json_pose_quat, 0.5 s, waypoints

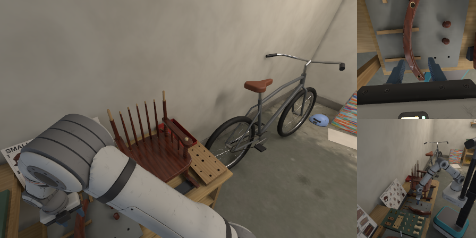R 315 488 212, 0 0 -100, 40 -91 0, 49. Base. Camera 7 133 907, 75 -16 -64, -20 -98 0
{"arm": {"position": [0.315, 0.488, 0.212], "rotation": [0.001, 0.978, 0.207, 0.001], "gripper": 0.049}, "base": [0.000, 0.000, 0.000]}

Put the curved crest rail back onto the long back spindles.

{"arm": {"position": [0.292, 0.518, 0.147], "rotation": [-0.002, 0.978, 0.207, 0.001]}}
